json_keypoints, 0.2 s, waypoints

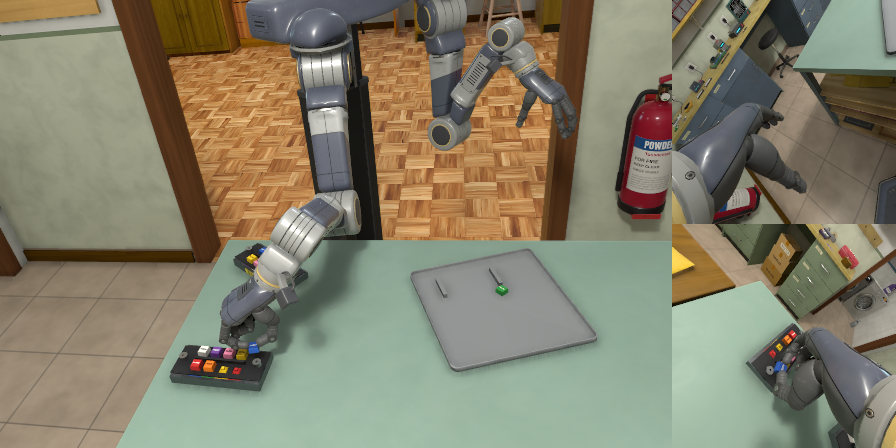R 284 -657 64, 0 1 -100, -65 -76 0, 5, tips 18 32 107, 18 59 109, 7 45 63, -10 43 56, -22 42 51. L 371 200 138, 0 0 -100, -100 0 0, 96, tips 15 12 123, 21 -106 124, 4 -106 125, -13 -107 122, -28 -104 102. Base. Camera 940 -1014 775, -62 56 -55, 72 68 -12
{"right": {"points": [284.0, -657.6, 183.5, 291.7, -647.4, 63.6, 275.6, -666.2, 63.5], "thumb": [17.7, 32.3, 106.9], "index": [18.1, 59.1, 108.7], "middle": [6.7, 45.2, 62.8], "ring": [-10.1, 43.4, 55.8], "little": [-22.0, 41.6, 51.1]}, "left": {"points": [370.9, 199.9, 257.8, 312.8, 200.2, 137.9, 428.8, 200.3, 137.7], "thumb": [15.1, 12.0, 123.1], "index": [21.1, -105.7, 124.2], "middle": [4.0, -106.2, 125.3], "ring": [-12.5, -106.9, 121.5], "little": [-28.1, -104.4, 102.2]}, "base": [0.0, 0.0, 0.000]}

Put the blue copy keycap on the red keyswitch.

{"right": {"points": [269.1, -684.6, 173.5, 277.0, -678.6, 53.5, 260.4, -690.7, 53.6], "thumb": [18.0, 38.9, 103.7], "index": [19.4, 52.0, 105.1], "middle": [6.7, 44.5, 62.4], "ring": [-10.2, 43.6, 55.5], "little": [-20.9, 39.9, 51.8]}, "left": {"points": [370.6, 200.6, 257.7, 312.5, 200.9, 137.8, 428.5, 200.9, 137.7]}, "base": [0.0, -0.5, 0.001]}
